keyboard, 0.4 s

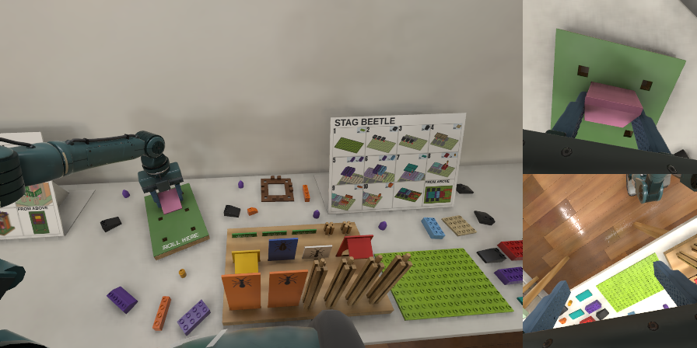R 439 303 44, 0 100 1, -96 -1 27, 110. L -291 541 492, 0 100 -1, 90 1 45, 55. Base. Camera 584, 0 66 75, 100 0 0

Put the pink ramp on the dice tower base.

L> z15
